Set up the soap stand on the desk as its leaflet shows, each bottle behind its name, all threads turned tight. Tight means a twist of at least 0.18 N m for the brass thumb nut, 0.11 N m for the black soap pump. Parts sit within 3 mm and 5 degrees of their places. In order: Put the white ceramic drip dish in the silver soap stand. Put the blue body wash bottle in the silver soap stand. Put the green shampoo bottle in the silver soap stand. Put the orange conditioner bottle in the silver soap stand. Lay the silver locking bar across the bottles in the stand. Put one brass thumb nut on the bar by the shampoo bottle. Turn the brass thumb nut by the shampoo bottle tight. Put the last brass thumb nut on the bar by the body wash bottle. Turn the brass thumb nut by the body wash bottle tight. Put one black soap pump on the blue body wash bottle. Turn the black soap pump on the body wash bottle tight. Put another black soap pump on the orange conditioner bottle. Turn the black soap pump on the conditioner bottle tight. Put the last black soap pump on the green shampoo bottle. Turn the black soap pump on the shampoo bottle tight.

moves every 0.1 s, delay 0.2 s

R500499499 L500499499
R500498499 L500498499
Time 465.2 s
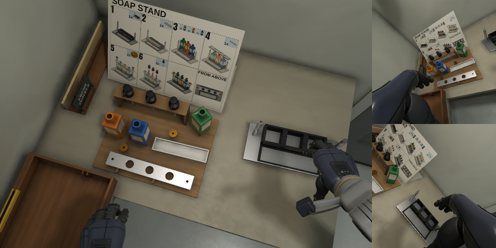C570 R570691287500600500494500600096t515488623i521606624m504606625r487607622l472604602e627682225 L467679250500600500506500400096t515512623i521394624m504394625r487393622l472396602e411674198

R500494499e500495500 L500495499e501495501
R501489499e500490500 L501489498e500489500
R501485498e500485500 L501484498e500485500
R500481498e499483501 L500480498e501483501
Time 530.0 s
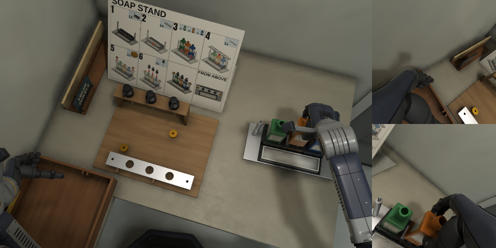C570 R584728330501600500524500597043t515517624i524575625m506575625r490543556l478542551e596676228 L406719299559575530576461447096t515512623i521394624m504394625r487393622l472396602e431720219

R499507499502499502500
R500509498
R500510499
R499515499
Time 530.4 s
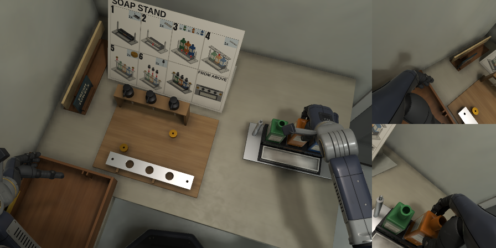C570 R584731330499600501523499597043t515517624i524575625m506575625r490543556l478542551e595678226 L406719299559575530576461447096t515512623i521394624m504394625r487393622l472396602e431720219

R498519499
R499515499
R499509499e499501502
hold
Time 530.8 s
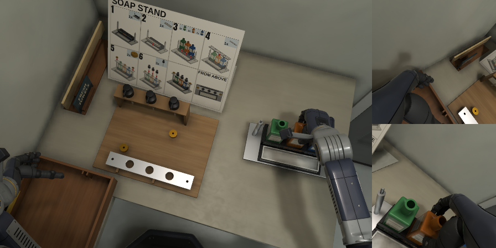C570 R583739330499600501523499597043t515517624i524575625m506575625r490543556l478542551e593682226 L406719299559575530576461447096t515512623i521394624m504394625r487393622l472396602e431720219

R499500499
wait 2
Rt501516498i499492499m500493499
Rt500505500i500497500m500498500
Rt500499500i500501500m500501500
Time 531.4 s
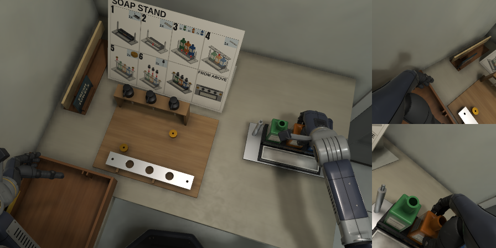C570 R584740330499600501523499597044t515516625i524575626m507576626r490543556l478542551e593682226 L406719299559575530576461447096t515512623i521394624m504394625r487393622l472396602e431720219

R499498499t500498500i500502500m500502500
R499493499t500497500i500503500m500503500
R499485499t500496500i500504500m500504500
R498473498t500496500i500505500m500505500r500498503l500498504
R494463498t500499500i500502500m500502500r500497504l500499503
R483460496t500501500r500498507l501498505e508483503
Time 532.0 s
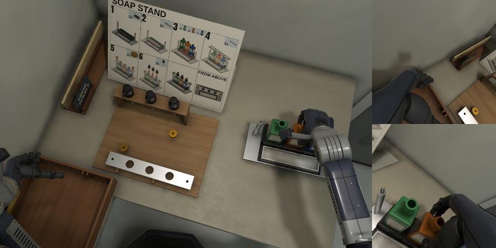C570 R583736330499600501523499597052t515512625i524580626m507580626r490543556l478542551e594679226 L406719299559575530576461447096t515512623i521394624m504394625r487393622l472396602e431720219

R470465493l501499503e506485506
R458481490r500500504l500500502e500496509
R451496489r500500502l500500502e496505511
R448505489500501500500r500500502
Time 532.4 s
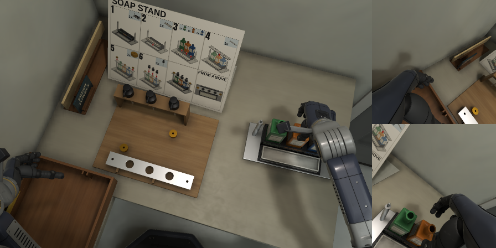C570 R574720328499600502523499597053t515513625i524581626m507581626r490540563l479539556e596674228 L406719299559575530576461447096t515512623i521394624m504394625r487393622l472396602e431720219

R449508489l500500502
R449510488r500500501
R449510488499501499500l500500501e488514523
R448510488e485513528
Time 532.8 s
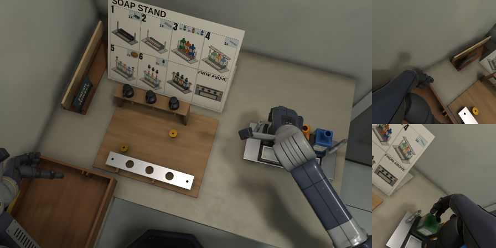C570 R552723323499600502524498597053t515513625i524581626m507581626r490540566l478540558e592681234 L406719299559575530576461447096t515512623i521394624m504394625r487393622l472396602e431720219

R448509489e482514528
R449509489500501500500l501500501e479516528
R450510489e475516529
R449510488e471515530
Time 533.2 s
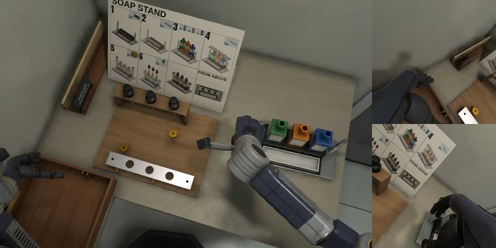C570 R529727318500600501525499597053t515513625i524581626m507581626r490540566l478539559e584688247 L406719299559575530576461447096t515512623i521394624m504394625r487393622l472396602e431720219

R449509488e467514529
R450510489500501500500e464514528
R450510489e461513527
R450510488e458511524
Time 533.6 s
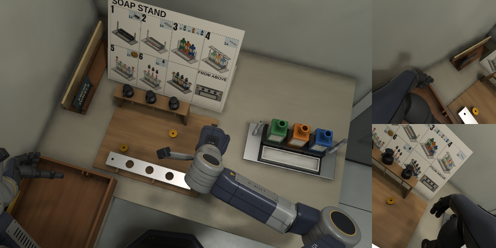C570 R506732314500600501526499596053t515513625i524581626m507581626r490540566l479540560e569694260 L406719299559575530576461447096t515512623i521394624m504394625r487393622l472396602e431720219

R450510489501500500500e456509521
R450512489501501500500e455508518
R453516488e456507513
R463524490500500500500e466506505
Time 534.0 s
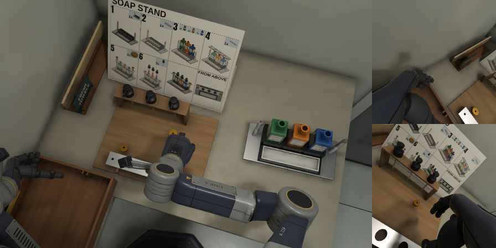C570 R484737309501600502527498596053t515513625i524581626m507581626r490540566l479540560e550699269 L406720299559575530576461447096t515512623i521394624m504394625r487393622l472396602e431720219

R474529494
R487524496
R496516498
R500508499
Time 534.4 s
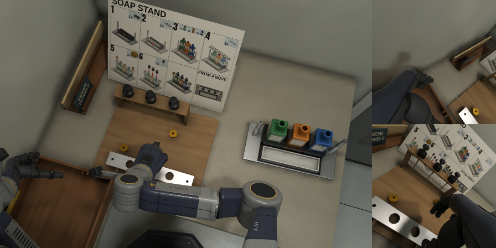C570 R469748306501600501528498596053t515513625i524581626m507581626r490540566l479540560e539701270 L406720299559575530576461447096t515512623i521394624m504394625r487393622l472396602e431720219

hold
hold
hold
hold
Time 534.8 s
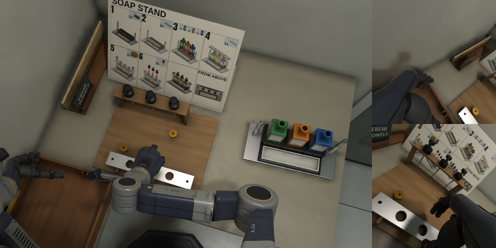C570 R469751306501600502528498596053t515513625i524581626m507581626r490540566l479540560e539702269 L406720299559575530576461447096t515512623i521394624m504394625r487393622l472396602e431720219

hold
R502500499
hold
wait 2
R500504499
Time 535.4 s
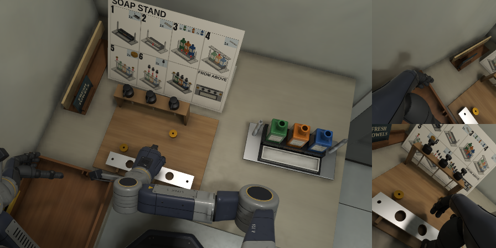C570 R469751306501600502528498596053t515513625i524581626m507581626r490540566l479540560e539702269 L406720299559575530576461447096t515512623i521394624m504394625r487393622l472396602e431720219

R501510499
R501518499
R501523499e499504497
R501519499e499502498
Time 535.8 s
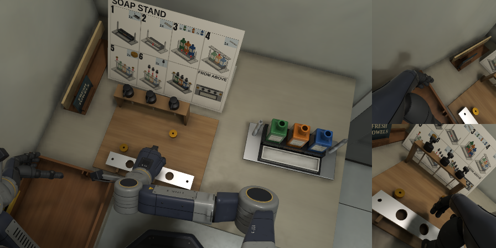C570 R469755306501600501528498596053t515513625i524581626m507581626r490540566l479540560e539703267 L406720299559575530576461447096t515512623i521394624m504394625r487393622l472396602e431720219

R501512499t500504500i500496500m500495500
R500506499t500511500i500489500m500489500
R500502499t501510499i500495500m500495499r500500499l500500499
Rt500501500i500497500m500497500r500500501l500499500
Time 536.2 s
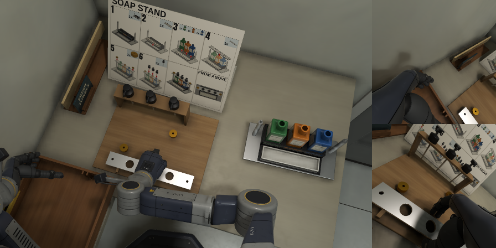C570 R469762306501600502528498596044t515517625i524576626m507576626r490540566l479540560e539704267 L406720299559575530576461447096t515512623i521394624m504394625r487393622l472396602e431720219

R501499499500501500500t501511498i499493499m500493498r500500499l500500499
Rt502526493i499484496m499485495r500500497l500500498
Rt504540485i498479494m499480492
R500499499m499481493r500500497l501500497
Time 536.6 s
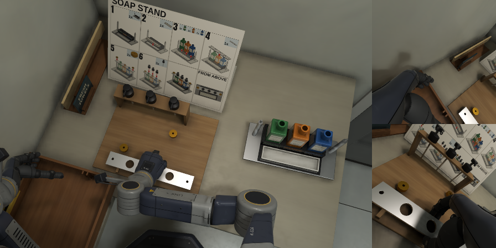C570 R469762306501600501529498596039t515519624i524573626m507573625r490540565l479539558e539704266 L406720299559575530576461447096t515512623i521394624m504394625r487393622l472396602e431720219

Rt504539486i498480494m499480493r500500497
R500498499t503536488i498481495m499482494l501501498
R500493499t503532490i498483496m499483495r500500497l500500498
R500487499t502528492i498485497m500486496l500500498
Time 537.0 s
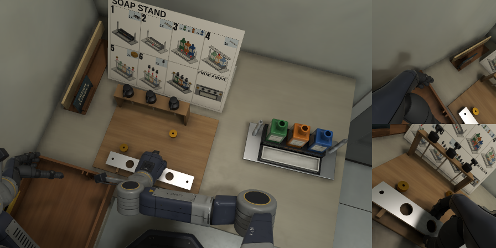C570 R469762306501600501529498596038t515520624i524573625m506573625r490540561l479540555e539704267 L406720299559575530576461447096t515512623i521394624m504394625r487393622l472396602e431720219

R502478500t502524494i499488497m500488496r500501497l500500498
R504471500t501520495i499489498m500490497l500501498e504493508
R507469501t501517496i499490498m499491497l500501498e507492508
R512470502i499491498r499501498e510493505
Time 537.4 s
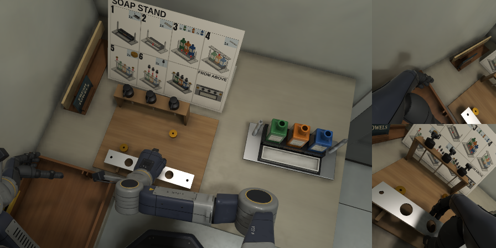C570 R470753306501600502529498596039t515519624i524573626m507573625r490541558l479540553e540703268 L406720299559575530576461447096t515512623i521394624m504394625r487393622l472396602e431720219

R519471503t502520496i499490498m499490497l500501499e517493502
R527473504500499500500t502526494i499487497m500488496r500501499e524493499
R537477506t502529492i499485497m500486496r500502499e533493494
R545482509t502530492e539492488
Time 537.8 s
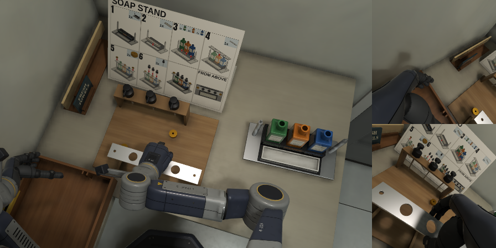C570 R478740308500600502528498596039t515519624i524573625m506573625r490542556l478541551e547700269 L406720299559575530576461447096t515512623i521394624m504394625r487393622l472396602e431720219

R548486509t502529492e541491483
R549487509500499499500t503528492i498486496e541489480
R549487509t503526494i498487497m499487496e539488478
R549487510t503524494i498488497m499488496e537487476
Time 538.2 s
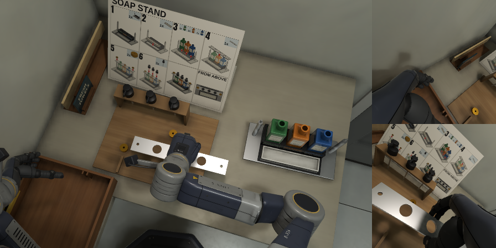C570 R499734312501600502527498596038t514519624i524572626m507573626r490543556l478542551e565696262 L406719299559575530576461447096t515512623i521394624m504394625r487393622l472396602e431720219

R549488510e534486474
R548488509500499500500t503523495i499489498m500489497e531485473
R548487509t502522495m500490497e528484473
R549487509e525484472
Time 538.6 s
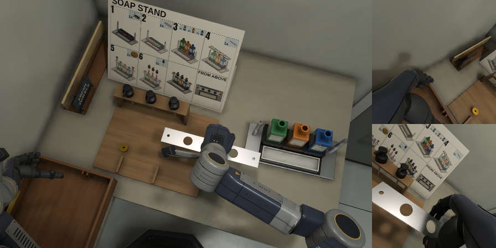C570 R521729317501600502526498596039t515519624i524572626m506572625r490543556l478542551e581689250 L406720299559575530576461447096t515512623i521394624m504394625r487393622l472396602e431720219

R549487510e521483474
R548487510e518484476
R548488509500499499500e516484477
R548488509e514484479
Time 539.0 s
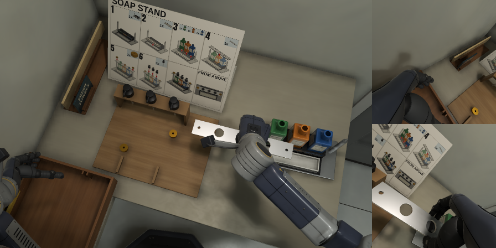C570 R543723321501600501526498597039t515519624i524572626m507573626r490543556l478542551e590682239 L406719299559575530576461447096t515512623i521394624m504394625r487393622l472396602e431720219

R548487510e511485483
R549487510501500500500e509485485
R549489509501499500500
R547493509
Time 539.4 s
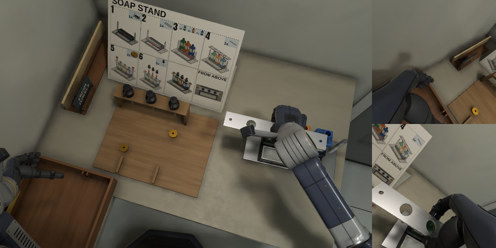C570 R565718326501600502525498597039t515519624i524572626m507573626r490543556l478542551e596675230 L406719299559575530576461447096t515512623i521394624m504394625r487393622l472396602e431720219

R539505508
R530517505
R516519502e499504497
R504514500e499503500
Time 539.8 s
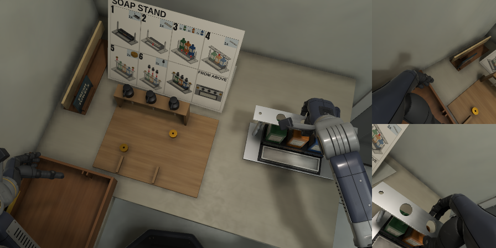C570 R583721330501600502524498597039t515519624i524572626m507573626r490543556l478542551e596674227 L406719299559575530576461447096t515512623i521394624m504394625r487393622l472396602e431720219

R499507499e498504501
R499503499
R499501499
hold
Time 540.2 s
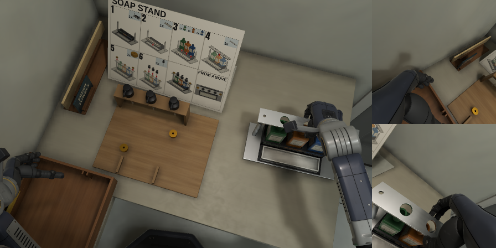C570 R584725330501600502524498597039t515519624i524572626m507573626r490543556l478542551e596676227 L406719299559575530576461447096t515512623i521394624m504394625r487393622l472396602e431720219

R499500499
hold
hold
hold
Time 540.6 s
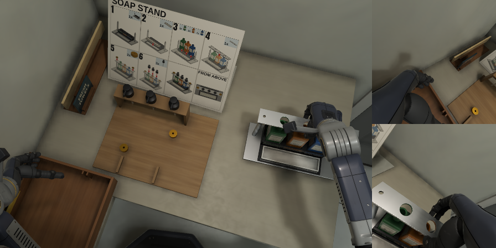C570 R584726330501600502524498597039t515519624i524572626m507573626r490543556l478542551e596676227 L406719299559575530576461447096t515512623i521394624m504394625r487393622l472396602e431720219

hold
hold
R497498499
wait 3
R499499499
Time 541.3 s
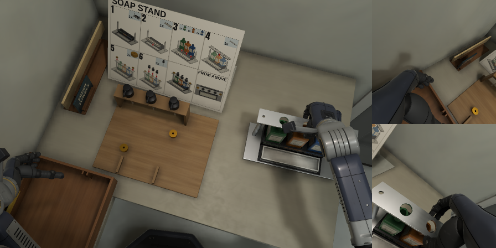C570 R584726330501600502524498597039t515519624i524572626m507573626r490543556l478542551e596676227 L406719299559575530576461447096t515512623i521394624m504394625r487393622l472396602e431720219

R499500499
R499502499500499500500
R498503499
R498503499
R499503499501500500500
R499503499
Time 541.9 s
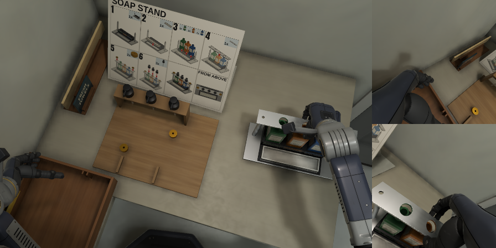C570 R583727330501600502523498597039t515519624i524572626m507573626r490543556l478542551e595677227 L406719299559575530576461447096t515512623i521394624m504394625r487393622l472396602e431720219

R499503499
R499504499
R499504499
R500503499
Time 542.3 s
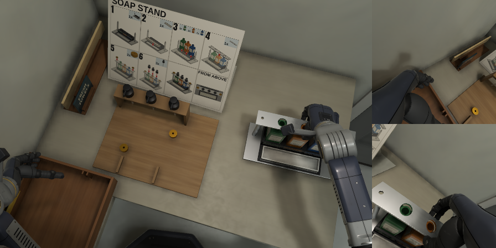C570 R583729330501600503523497597039t515519624i524572626m507573626r490543556l478542551e595678226 L406719299559575530576461447096t515512623i521394624m504394625r487393622l472396602e431720219

R500503499
R499503499
R499503499
R499502500
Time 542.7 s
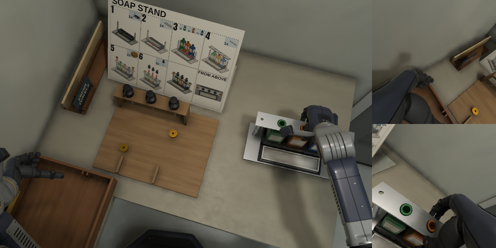C570 R584732330501600503523497597039t515519624i524572626m507573626r490543556l478542551e594680226 L406719299559575530576461447096t515512623i521394624m504394625r487393622l472396602e431720219

R500501500
R499501499
R498500498
R498500498
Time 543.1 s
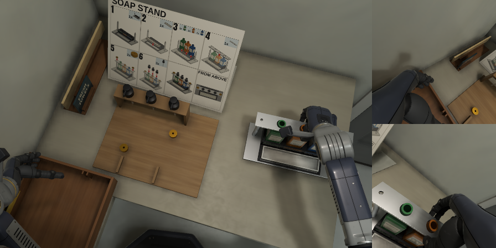C570 R584733330501600503523497597039t515519624i524572626m507573626r490543556l478542551e594680226 L406719299559575530576461447096t515512623i521394624m504394625r487393622l472396602e431720219

R499501499
R500502499
R499502499
R499502499
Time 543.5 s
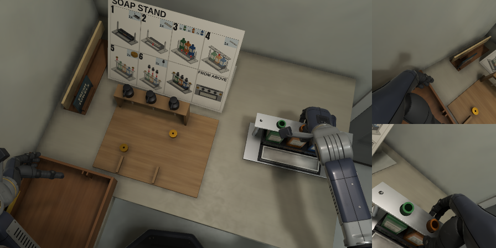C570 R584734330501600503523497597039t515519624i524572626m507573626r490543556l478542551e593681226 L406719299559575530576461447096t515512623i521394624m504394625r487393622l472396602e431720219

R499501499
R499501499
hold
hold
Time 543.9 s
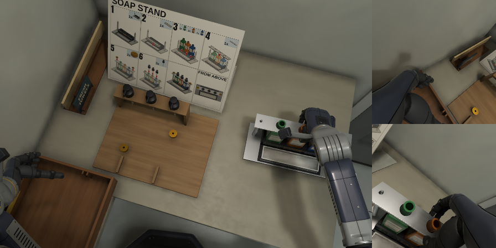C570 R584735330501600503523497597039t515519624i524572626m507573626r490543556l478542551e593681226 L406719299559575530576461447096t515512623i521394624m504394625r487393622l472396602e431720219

Rt501517497i499491498m500492498
Rt500506499i500497499m500497499
Rt500499500i500501500m500501500
R499499499t500498500i500502500m500502500
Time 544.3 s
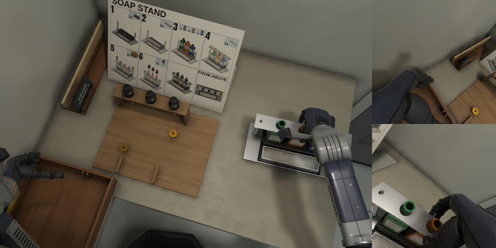C570 R584735330501600503523497597039t515518624i524572626m507573626r490543556l478542551e593681226 L406719299559575530576461447096t515512623i521394624m504394625r487393622l472396602e431720219

R499493499t500498500i500504500m500504500
R499484499t500497500i500504500m500504500e505490502
R498471499t500495500i500507500m500506500r500498504l501498502e508483503
R493461499500499500500t500506500i500495500m499495500r500497510l501497509e508481504
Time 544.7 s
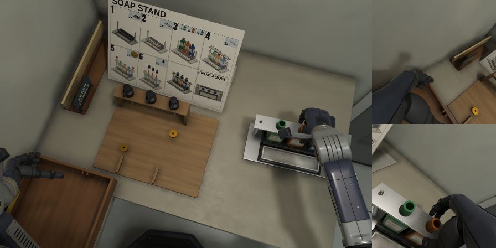C570 R583733330501600503523497597045t515516625i524576626m507576625r490543556l478542551e594680226 L406719299559575530576461447096t515512623i521394624m504394625r487393622l472396602e431720219

R479461499500495500500t501513499i499493499m499494499l501498507e507482507
R465469498499492500500t500504500i500497500m500497500l500500505
R454485497499490500500t500505499i500496499m500497499
R448501497500489500500t501516496i499490498m500491498r500500498l500500499
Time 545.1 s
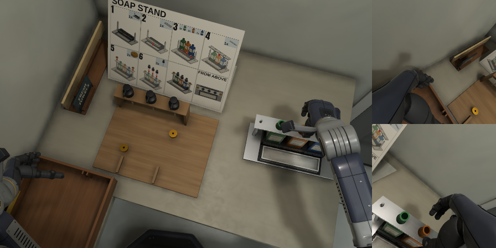C570 R577718330501600503519497598036t515522624i524573625m506573625r490540565l479539558e597672228 L406719299559575530576461447096t515512623i521394624m504394625r487393622l472396602e431720219

R447511497500489500500t500504500i500498500m500498500r500500501l500500501e494507516
R448513497499488500500t500495501i500503501m500502501r500500501l500500501e494506518
R447513497500488500500t499490502e492509520
R447513497500489500500e490510521
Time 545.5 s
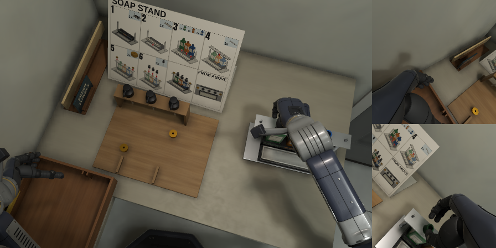C570 R555719329501600502502498600024t516530623i523568625m506569624r490540565l479539559e595675235 L406719299559575530576461447096t515512623i521394624m504394625r487393622l472396602e431720219

R447513496500489500500e488510523
R448513496500488500500e487509524
R448514497499488500500e484510526
R448513498500489500500e482509527
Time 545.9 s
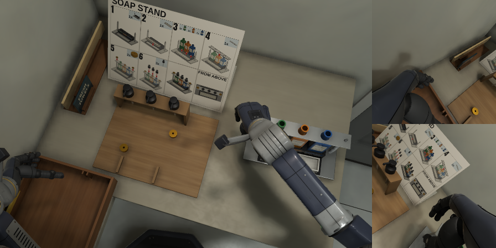C570 R532725328501600502484498599035t515522624i524572625m506572625r490540566l478539560e590679245 L406720299559575530576461447096t515512623i521394624m504394625r487393622l472396602e431720219

R448513497500489500500e480509527
R448513496500488501500e478509527
R447513496500488501500e476508527
R448513497500489500500e473506528
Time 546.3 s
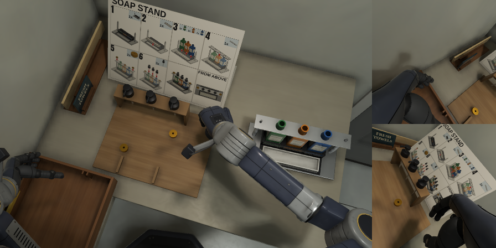C570 R509732327501600501466499594035t515522624i524572625m506572625r490540566l478539560e581683258 L406720299559575530576461447096t515512623i521394624m504394625r487393622l472396602e431720219

R448513497500489500500e470505527
R448513497500488500500e468505525
R449513497500488500500e467504523
R449513497500489501500e465502522
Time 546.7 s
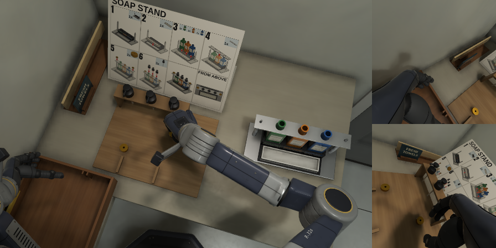C570 R485738326501600500450500587035t515522624i524572625m506572625r490540566l478539560e567685270 L406719299559575530576461447096t515512623i521394624m504394625r487393622l472396602e431720219

R448513497500489501500e463501521
R449514496500489500500e461501519
R454516497501490500500e463501514
R462517498501491501500e467501509
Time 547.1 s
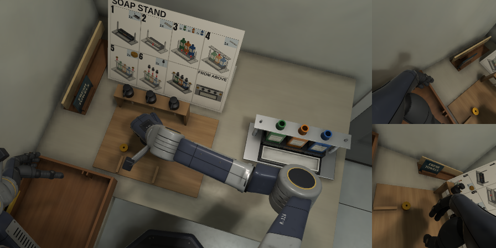C570 R462744325501600499435501576035t515522624i524572625m506572625r490540566l478539560e550686280 L406720299559575530576461447096t515512623i521394624m504394625r487393622l472396602e431720219

R476516498500494501500
R490513499
R498507499
hold
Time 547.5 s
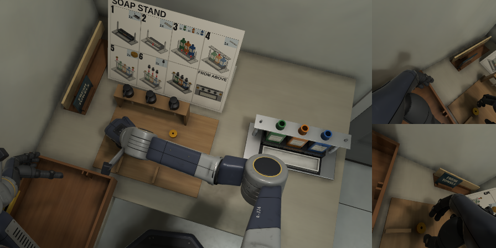C570 R447752324501600499427501569035t515522624i524572625m506572625r490540566l478539560e540687282 L406720299559575530576461447096t515512623i521394624m504394625r487393622l472396602e431720219

hold
hold
hold
hold
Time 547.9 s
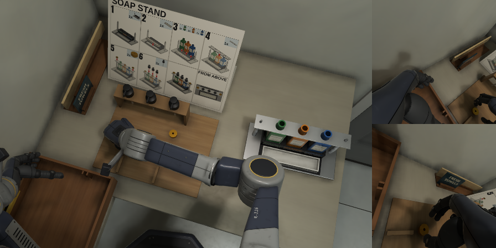C570 R447753324500600500427501569035t515522624i524572625m506572625r490540566l478539560e540687282 L406720299559575530576461447096t515512623i521394624m504394625r487393622l472396602e431720219

R502499499
hold
R502500499
hold
hold
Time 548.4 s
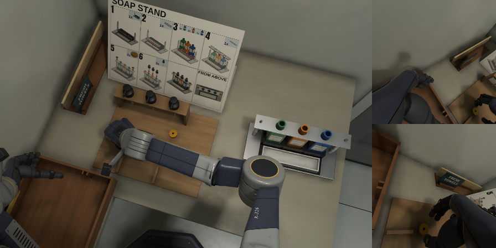C570 R448753324500600500428501569035t515522624i524572625m506572625r490540566l478539560e540687282 L406720299559575530576461447096t515512623i521394624m504394625r487393622l472396602e431720219

hold
R500503499
R500509500
R501516500
R501520499
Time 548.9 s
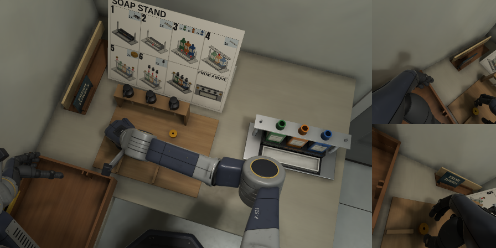C570 R448754324500600500427501569035t515522624i524572625m506572625r490540566l478539560e540688281 L406720299559575530576461447096t515512623i521394624m504394625r487393622l472396602e431720219

R500517499
R500511499501499500500t500505500i500496500m500496500
Rt500506500i500489500m500489500
R501501499i500495500m500493500
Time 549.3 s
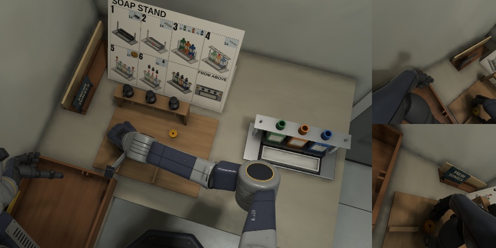C570 R448762324501600500427501569035t515522624i524572625m506572625r490540566l478539560e538691280 L406720299559575530576461447096t515512623i521394624m504394625r487393622l472396602e431720219

Rt500505500i500494500m500495500
R501499499500501501500t500501500i500499500m500498500
Rt500504499i500496499m500498499l500500499
R501499499500500500500t501509497i499495498m500496498r500500497l501500497
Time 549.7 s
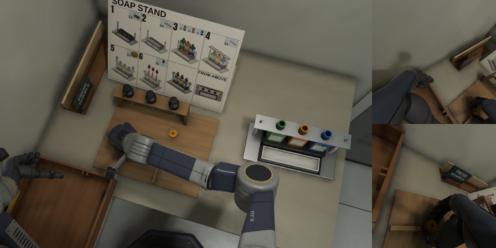C570 R448763324500600500427500568022t515527625i524564626m506564625r490540566l478539560e538691279 L406720299559575530576461447096t515512623i521394624m504394625r487393622l472396602e431720219

Rt501513497i499493498m500495498
R500499499t501512497r500500497l501501497
Rt501512497i499493498m500494498r500500497l501500497
Ri499492498l500500498
